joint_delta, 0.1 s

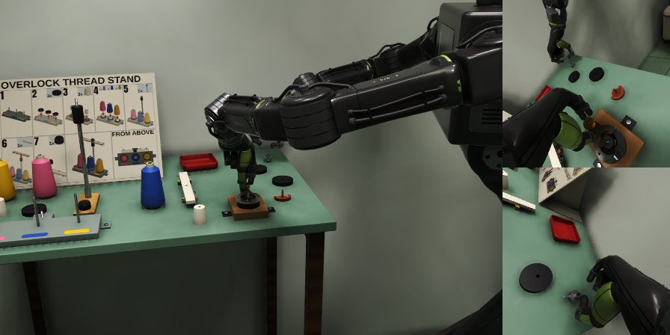R joints 40 64 -57 104 30 -58 64, 519 -358 841, 9 -2 -100, 96 -25 9, 15, tips 17 26 106, 17 68 108, 6 43 74, -10 40 66, -21 39 60. L joints 75 15 -90 66 107 -55 -52, 518 -34 859, -2 0 -100, 3 100 0, 25, tips 14 -27 124, 24 -67 126, 6 -67 125, -10 -42 59, -22 -41 54. Torso joints 427. Base. Camera 285 1137 1332, 17 -92 -34, -98 -18 -1

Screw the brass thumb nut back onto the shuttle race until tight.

R500500500500500500500499t500500501i500499501m500500500l500500500 L545540411614394641803501t500500500i500500500m500500500r500501503l500500502 B500500500
